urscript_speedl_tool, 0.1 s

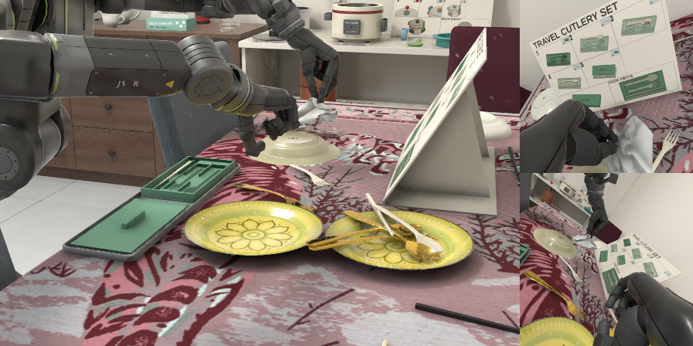R 13 310 1048, 22 94 27, 60 -34 72, 9, tips 18 30 106, 18 64 108, 7 44 74, -10 41 66, -22 39 60. L 116 299 1370, -4 98 -20, -100 -4 -2, 0, tips 16 -41 125, 24 -51 126, 5 -45 125, -10 -43 56, -22 -42 51. Base. Camera 1197, 0 32 95, 100 1 0

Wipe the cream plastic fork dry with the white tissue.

speedl(in_tool([0.000, 0.000, 0.000, 0.00, 0.00, 0.00]), a=5) # right
rq_move(233) # right
set_thumb([0.000, 0.000, 0.000]) # right
set_index([0.000, 0.000, 0.000]) # right
set_middle([0.000, 0.000, 0.000]) # right
set_ring([0.000, 0.000, 0.000]) # right
set_little([0.000, 0.000, 0.000]) # right
speedl(in_tool([0.106, 0.055, 0.109, 0.11, -0.40, -0.60]), a=5) # left
rq_move(255) # left
set_thumb([0.000, 0.000, 0.000]) # left
set_index([0.000, 0.000, 0.000]) # left
set_middle([0.000, 0.000, 0.000]) # left
set_ring([0.000, 0.000, 0.000]) # left
set_little([0.000, 0.000, 0.000]) # left
set_base([0.000, 0.000, 0.00])
